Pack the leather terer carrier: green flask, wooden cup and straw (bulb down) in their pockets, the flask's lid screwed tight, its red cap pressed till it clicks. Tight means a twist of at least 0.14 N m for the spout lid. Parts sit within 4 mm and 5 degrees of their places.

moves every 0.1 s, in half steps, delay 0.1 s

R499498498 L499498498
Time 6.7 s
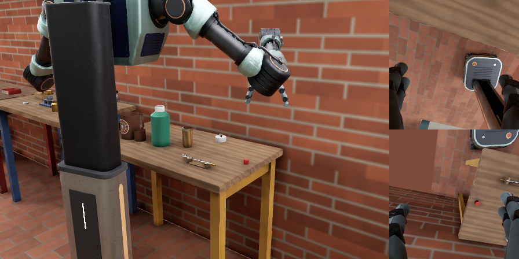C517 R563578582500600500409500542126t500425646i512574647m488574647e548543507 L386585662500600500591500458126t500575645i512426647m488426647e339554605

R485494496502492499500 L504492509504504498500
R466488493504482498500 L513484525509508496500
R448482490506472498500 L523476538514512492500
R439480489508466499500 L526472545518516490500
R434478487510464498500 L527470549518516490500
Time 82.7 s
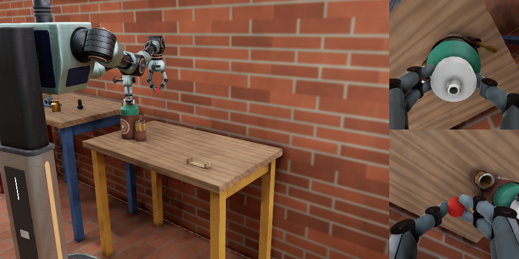C517 R444587719500600500400500509013t500485645i512515645m488516645e426548645 L401608738500600500481500598052t500535645i512467646m488466646e353558675

hold
hold
hold
L497500497t500485497i500511498m500512498
L497498497t500497500i500502500m500502500
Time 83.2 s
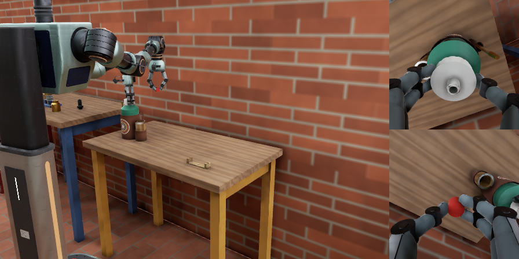C517 R444587720500600500400500509013t500485645i512515645m488516645e425549645 L401608738501600500464500593052t500535645i512466646m488466646e353558675

Lt500501500i500499500m500499500
Lt500502500i500498500m500498500
L498498496t500503500i500497500m500497500
Lt500506500i500494500m500494500
Lt500507500i500493500m500493500
Lm500495500
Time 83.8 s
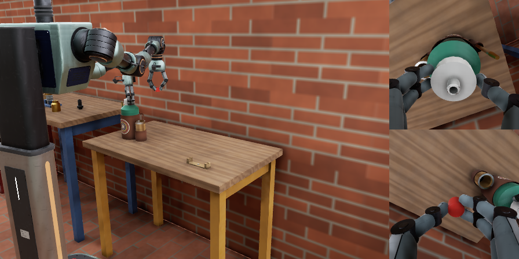C517 R444587720500600500400500509013t500485645i512515645m488516645e425549645 L401608738500600500464500593060t500539645i512462646m488462646e353559675

Lm500498500
R498500496 L497494499
R502512495 L497478497
R506524493 L498460496
R507526491 L500448496
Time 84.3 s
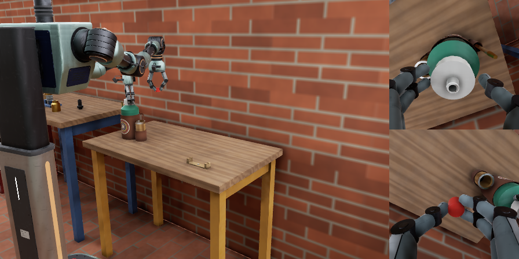C517 R445589720500600499400500509013t500485645i512515645m488516645e425549645 L401606738500600500464500593070t500544645i512457646m488457646e353558675

R505522491502500499500 L499442498
R502514495 L496434506502498499500
L494430516502496499500
R498498496 L491442519500496500500
R498498496 L492458517499496498500
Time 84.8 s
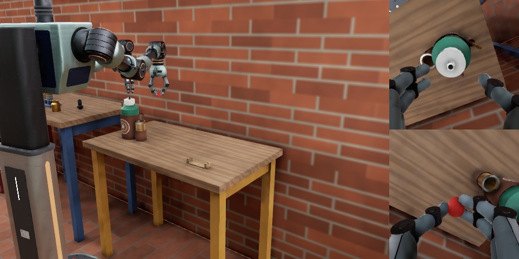C517 R446594719500600500400500509013t500485645i512515645m488516645e425553643 L401590740501600501463499593070t500544645i512457646m488457646e354552678

L497476508
L498490501
hold
hold
hold
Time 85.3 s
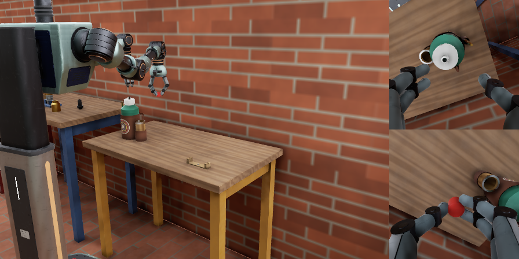C517 R446594719500600500400500509013t500485645i512515645m488516645e425553643 L401584743502600501461500592070t500544645i512457646m488457646e353547681

B500503504
B498514518
B496527535
B493538548
B493539550
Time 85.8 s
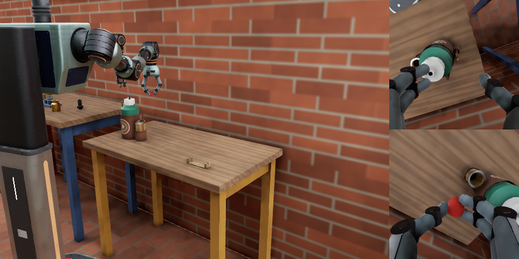C517 R430594727499600500400499502013t500485645i512515645m488516645e417553649 L383584748501600501454499589070t500544645i512457646m488457646e343547682

B495533541
B497520525
hold
hold
hold
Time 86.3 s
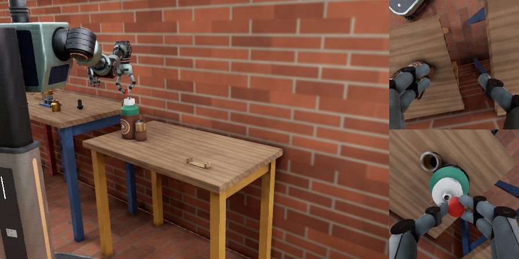C517 R400594738501600500400501491013t500485645i512515645m488516645e394553660 L351585754502600501445500584070t500544645i512457646m488457646e316547684

hold
hold
hold
hold
hold
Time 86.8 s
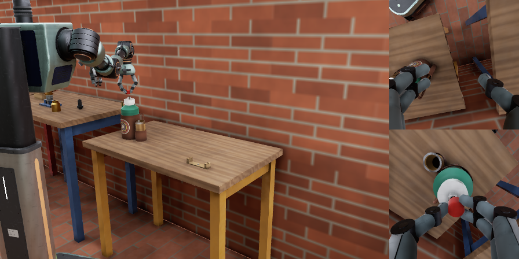C517 R400594738500600500400500491013t500485645i512515645m488516645e394553660 L351585754502600501445500584070t500544645i512457646m488457646e317547684

hold
hold
R505508496 L497498497
R507516495
R507520495
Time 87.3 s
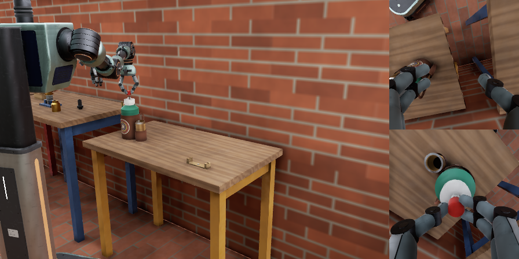C517 R402595738500600500400500491013t500485645i512515645m488516645e395553660 L352585754501600501446500584070t500544645i512457646m488457646e317547684

R505520496
R503518497
R500518496
R498526496t500519491i500486495m500485494
R498532496
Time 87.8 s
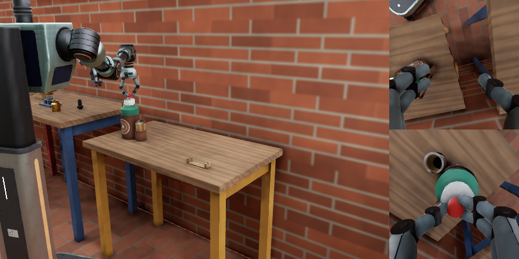C517 R403599738500600501400500491013t500484645i512514645m488515644e395555659 L352584753502600501446500584070t500544645i512457646m488457646e317547684

R501540497t500522490m500486496
R501546497
hold
R501518493
hold
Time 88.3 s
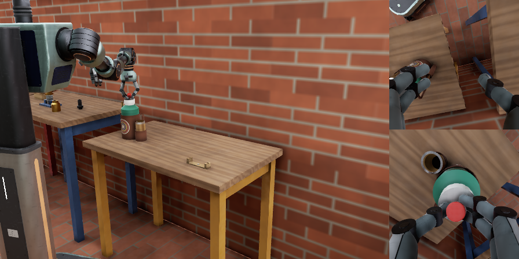C517 R403603738500600501400500491010t500487644i512515645m488514644e395555659 L352584754502600501446500584070t500544645i512457646m488457646e317547684

hold
R503510497t500514494i500489497m500490497
R503502497t500505498i500496499m500497499
Rt500499500i500501500m500501500
R500502496t500498500i500502500m500502500
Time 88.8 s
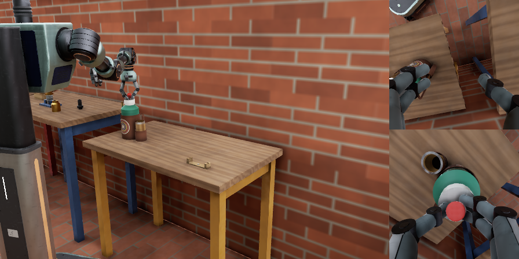C517 R403602738500600500400500491011t500486644i512515646m488514645e395555659 L352585754502600501446500584070t500544645i512457646m488457646e317547684

Rt500497500i500503500m500503500
R500502496t500496500i500504500m500504500
R500498496t500490501i500508501m500508501
R498482496t500488502i500509502m500510502
R497464497t500488502i500509502m500507502
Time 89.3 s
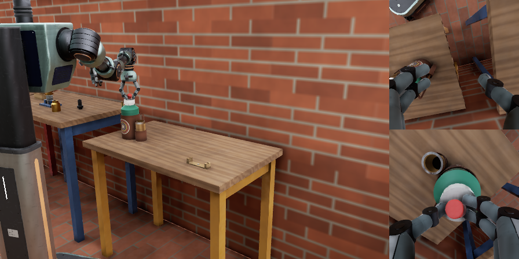C517 R403602738500600500400500491025t500480644i512522646m488521645e395556659 L352585754501600501446500584070t500544645i512457646m488457646e317547684

R497460497t500496501i500502501m500502501
R496468495t500504500i500496500m500497500
Ri500494500m500495500
Rt500506500i500494500m500495500
Rt500505500i500494500m500495500
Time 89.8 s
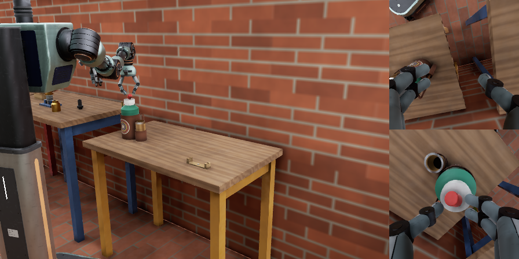C517 R402595738500600500400500491028t500477646i512522647m488522647e395554659 L352585754501600501446500584070t500544645i512457646m488457646e317547684

Rt500505500i500494500m500495500
Rt500505500i500494500m500495500
Rt500505500i500494500m500495500
Rt500505500i500494500m500495500
Rt500505500i500494500m500495500
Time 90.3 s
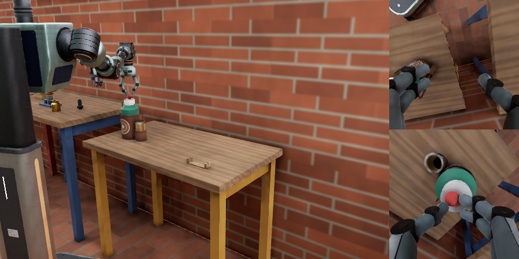C517 R402596738500600500400500491013t500484646i512514647m488515647e395554659 L352585754501600501446500584070t500544645i512457646m488457646e317547684

Rt500505500i500494500m500495500
R497498497t500505500i500494499m500495500
Rt500506500i500499499m500495500
R498500496t500506499m500495500
Rm500495500
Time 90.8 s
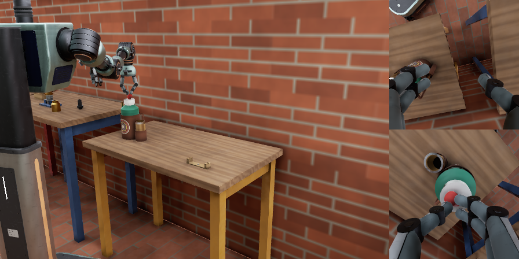C517 R402595738500600500400500491002t500490646i512509647m488508647e395554660 L352585754501600501446500584070t500544645i512457646m488457646e317547684

Rt500506497i500493498m500497498
R498506496
R498520496
R498530496
R496534495
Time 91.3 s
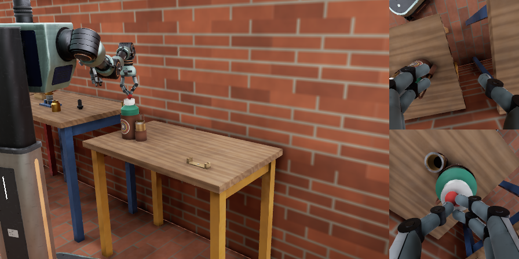C517 R402596738500600501400501491000t500491646i512510647m488505645e395554659 L352584754501600501446500584070t500544645i512457646m488457646e317547684

R497536497
R499540498
R498542496
R498544496
hold
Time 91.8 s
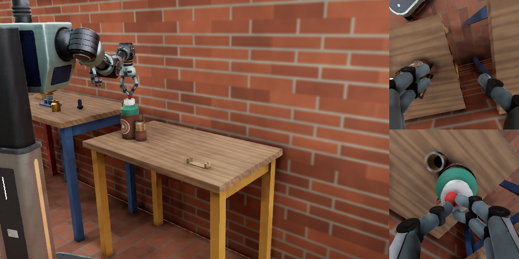C517 R402596738501600502400501492000t500490645i512510646m488505645e395553660 L352584753502600502446500584070t500544645i512457646m488457646e317546684

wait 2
R497548497
hold
R497550497
hold
R498552496
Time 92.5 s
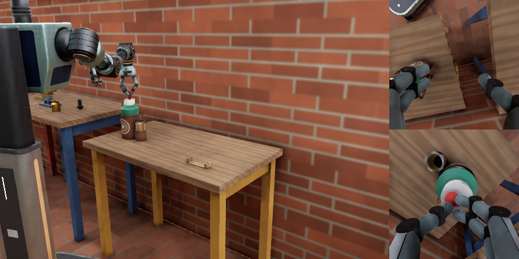C517 R402596738501600502400501492000t500490645i512510646m488505645e395552660 L352584753502600502446500584070t500544645i512457646m488457646e317546684

hold
hold
hold
R497554497
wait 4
R498548496
R498542496
R498538496495500504500
R497534497
R496530495
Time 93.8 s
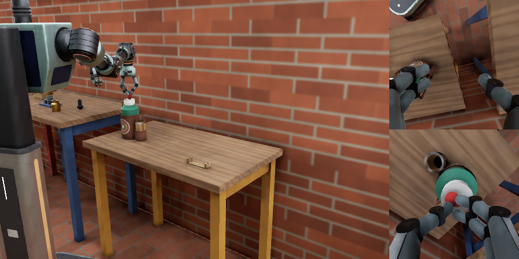C517 R403596738500600501400500492000t500490645i512510646m488505645e395552660 L352584753502600501446500584070t500544645i512457646m488457646e317546684

R496526495
R496520495
R498516494500500504500
R498506496
R497496497i500494498
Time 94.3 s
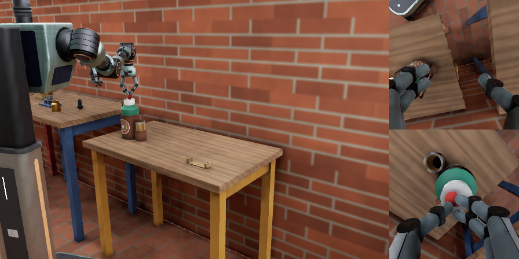C517 R403596738499600501400499492000t500490645i512510647m488505645e395553660 L352584754501600501446500584070t500544645i512457646m488457646e317546684

R496488495t500500499i500499499m500506501
R496482495t500488500i500511500m500516502
R498484496t500478501i500519500m500520501
Rt500481501i500518500m500518501
hold
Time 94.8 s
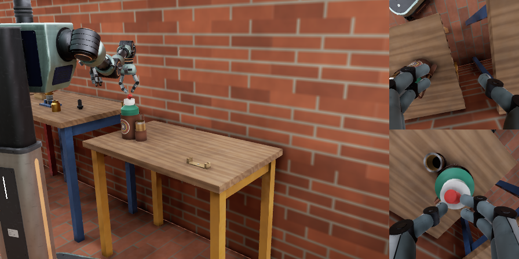C517 R402593738498600500400498492024t500478645i512520647m488520646e395553660 L352584754501600501446500584070t500544645i512457646m488457646e317547684

R500500496
hold
R498500496500498500500
R499500494507492501500
R503500492513484501500
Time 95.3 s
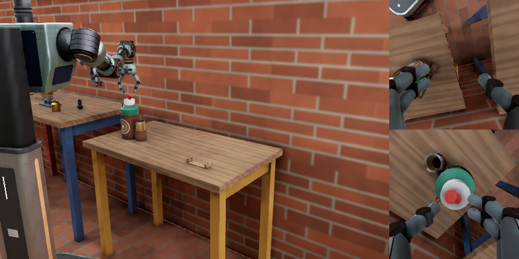C517 R402593738498600501400498490039t500471646i512527646m488528647e395553660 L352585754501600501446500584070t500544645i512457646m488457646e317547684

R504502490519478503500
R506500489521476504500
R506502489524476505500
R506502489524476505500
R507502491523474508500
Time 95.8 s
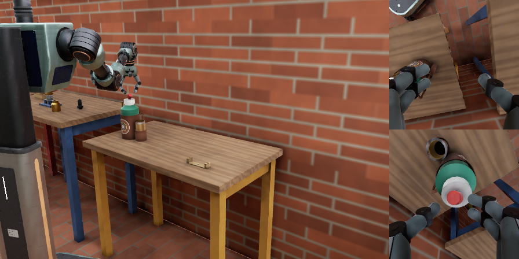C517 R403594736493598519405499470039t500471646i512527646m488528647e395566653 L352585754501600501446500584070t500544645i512457646m488457646e317547684

R507502491521474508500
R507502491522474510500
R508504492522476510500
R507504491521476513500
R507504491519474514500
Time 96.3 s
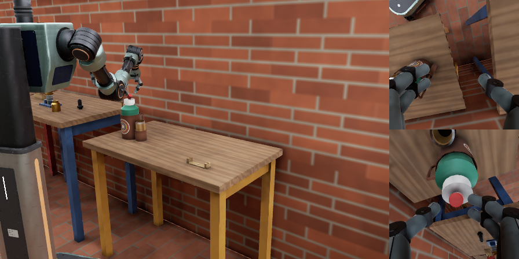C517 R405595735478591536415500448039t500471646i512527646m488528647e400576645 L352585754501600501446500584070t500544645i512457646m488457646e317547684

R508502492519474514500
R508502492520474516500
R506504493514478513500
R502506495511484511500
R494510502507492506500
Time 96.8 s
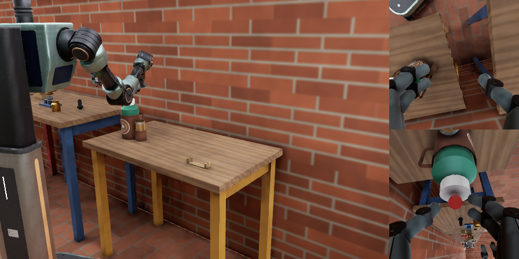C517 R407596733459581542429500430039t500471646i512527646m488528647e410581639 L353585754501600501446500584070t500544645i512457646m488457646e317547684

R488516507
R486518508
R488514507500500500500
R493508503
hold
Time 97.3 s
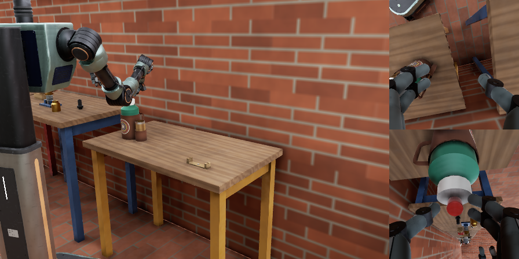C517 R404600736456579543430500428039t500471646i512527646m488528647e409581638 L352585754501600501446500584070t500544645i512457646m488457646e317547684

hold
R499498498
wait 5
R497496499
hold
hold
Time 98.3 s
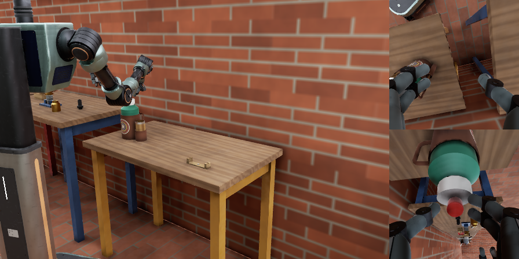C517 R404600736456579543430500428039t500471646i512527646m488528647e409581638 L352585754501600501446500584070t500544645i512457646m488457646e317547684

hold
Rt500509500i500492500m500492500
Rt500512500i500489500m500488500
Rt500512500i500489500m500488500
Rt500502500i500496500m500496500
Rt500506498i500496499m500495499
Rt500514494i500491497m500490496
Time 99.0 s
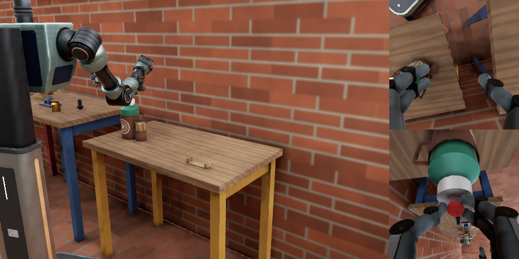C517 R404600736456579543430500428018t500482646i512517646m488517647e409581638 L352585754501600501446500584070t500544645i512457646m488457646e317547684

hold
Rt500511495
Rt500513495i500490496m500489496
hold
Rt500514494i500488495m500487495
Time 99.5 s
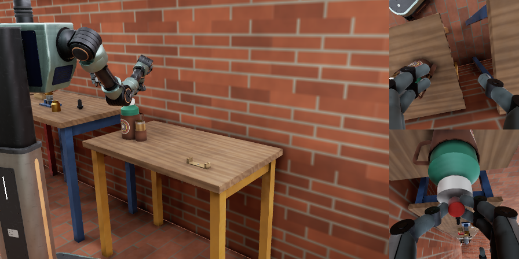C517 R404600736456579543430500428014t500485644i512516646m488516646e409581638 L352585754501600501446500584070t500544645i512457646m488457646e317547684

Ri500489496
hold
R499496498
R499492498497500499500
R497488499492500492500
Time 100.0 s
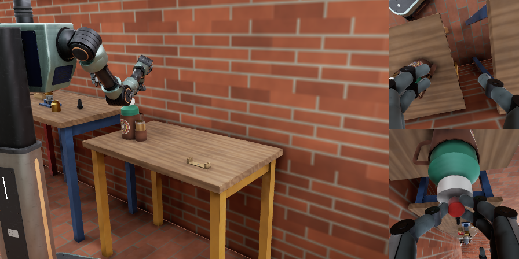C517 R404600736456579543430500428014t500485644i512515646m488516646e409581638 L352585754501600501446500584070t500544645i512457646m488457646e317547684

R494484501485500485500
R493484503481500480500
R493484503479500476500
R491486504476500475500
R491486504476500473500
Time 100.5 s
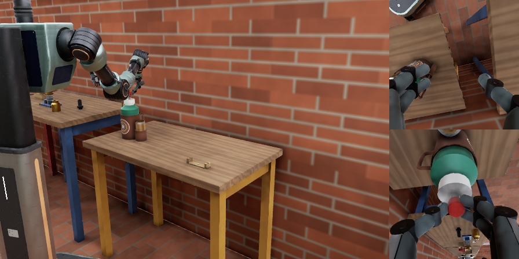C517 R404597737468589531430500428014t500485644i512515646m488516646e404574646 L352585754501600501446500584070t500544645i512457646m488457646e317547684

R493490503476500473500
R493492503476500473500t500515494i500488496m500487495
R493492503476500475500
R493494503480500478500
R494498502486500482500
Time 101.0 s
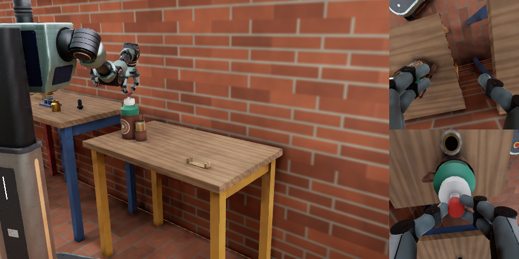C517 R402595738490599508430499428014t500485645i512515646m488516646e397560657 L352585754501600501446500584070t500544645i512457646m488457646e317547684

R497498499491500489500
R498498496495500493500
hold
hold
hold
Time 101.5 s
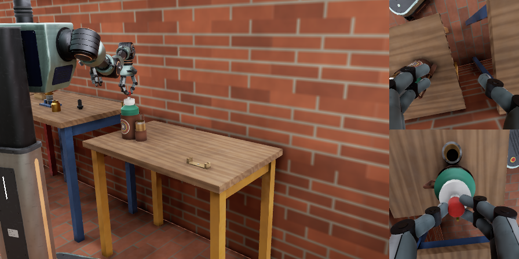C517 R402595738500600500430500428014t500485645i512515646m488516646e395552660 L352585754501600501446500584070t500544645i512457646m488457646e317547684

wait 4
R500500496
hold
R500502496
R498506496
R498508496
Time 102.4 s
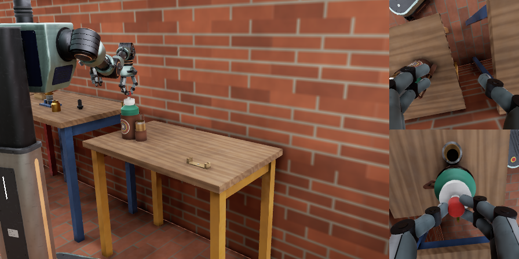C517 R402596738500600500430500428014t500485645i512515646m488516646e395553660 L352585754501600501446500584070t500544645i512457646m488457646e317547684

R498508496
R500508496
R500508496
R500508496
R498508496
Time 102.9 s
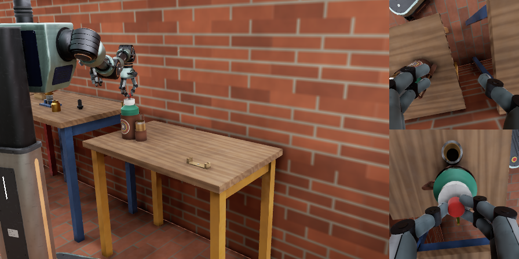C517 R402599738500600500430500428014t500485645i512515646m488516646e395554659 L352585754501600501446500584070t500544645i512457646m488457646e317547684

R498508496
R500508496
R500508496
hold
Rt500517493i500486494m500485494
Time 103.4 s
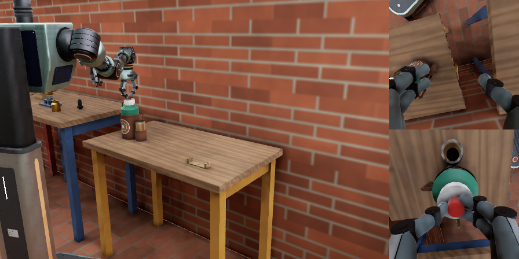C517 R402601738500600500430500428014t500485645i512515646m488516646e395554659 L352585754501600501446500584070t500544645i512457646m488457646e317547684

Rt500519491i500485493m500484493
hold
Rt500512495i500491497m500490497
Rt500502499i500499500m500499500
Rt500499500i500502500m500502500
Rt500498500i500503500m500503500
Rt500497500i500504500m500504500
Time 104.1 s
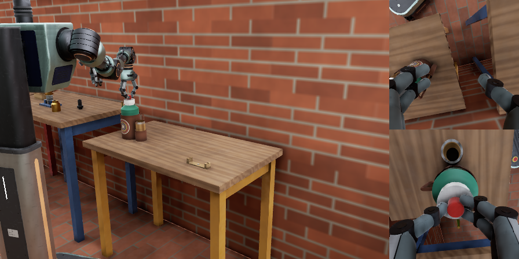C517 R402601738500600500430500428017t500483645i512516645m488517646e395554659 L352585754501600501446500584070t500544645i512457646m488457646e317547684

Rt500493500i500507501m500506500
Rt500492500i500507501m500507500
Rm500505500
hold
hold
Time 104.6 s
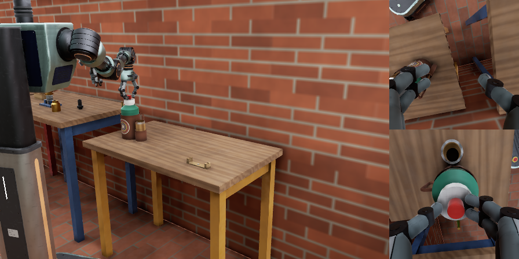C517 R402602738500600500430500428033t500474645i512524646m488525646e395555659 L352585754501600501446500584070t500544645i512457646m488457646e317547684

R498494496
R498484496m500500501
R498474496
R498470496
R498474494
R494486492
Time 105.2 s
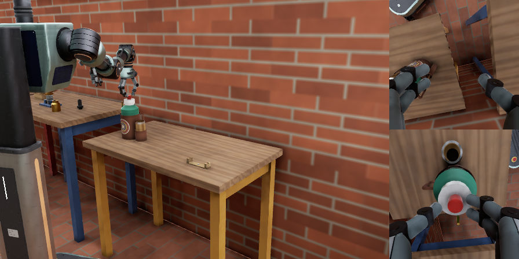C517 R402598738500600500430500428034t500474645i512524646m488525647e395553660 L352585754501600501446500584070t500544645i512457646m488457646e317547684

R493494488
R490498487
R490498487
hold
hold
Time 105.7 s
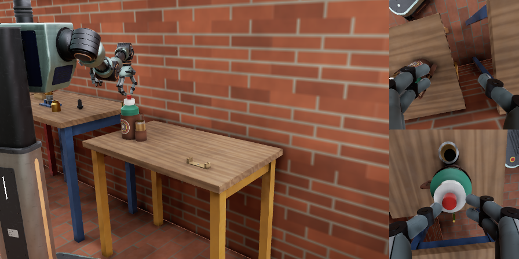C517 R400596736500600500430500429034t500474645i512524646m488525647e393556659 L352585754501600501446500584070t500544645i512457646m488457646e317547684

Rt500501501i500498501m500497500
Rt500504501i500496501m500494500
Rt500504500
Rt500506500i500494500m500494500
Rt500506500i500494500m500494500
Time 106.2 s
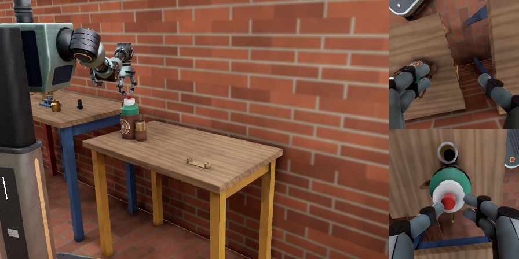C517 R400596736500600500430500428026t500477646i512521647m488520647e393556658 L352585754501600501446500584070t500544645i512457646m488457646e317547684

Rt500505500i500494500m500494500
Rt500505500i500494500m500494500
Rt500505500i500494500m500494500
Rt500505500i500494500m500494500
Rt500505500i500494500m500494500
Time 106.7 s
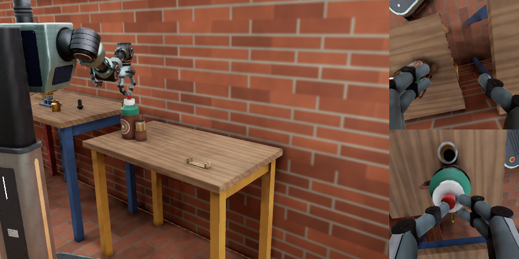C517 R400596736500600500430500428010t500485646i512513647m488512647e393556658 L352585754501600501446500584070t500544645i512457646m488457646e317547684

Rt500505500i500494500m500494500
Rt500505500i500494500m500495500
Rt500505500i500496499
Rt500502499i500497499m500497499
Rt500508496i500492496m500493496
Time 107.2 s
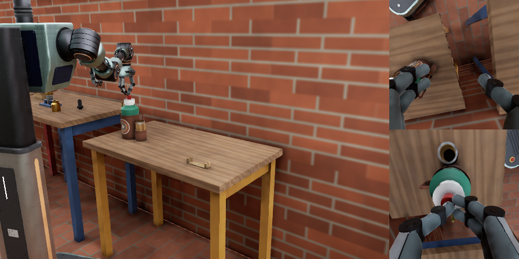C517 R400596736500600500430500428000t500492646i512505647m488505647e393556658 L352585754501600501446500584070t500544645i512457646m488457646e317547684

Rt500515492i500487494m500488494
Rt500519490i500485492m500485492
Rt500511495i500491496m500491496
R498508496t500504499i500497499m500497499
R498520496t500498500i500501500m500501500
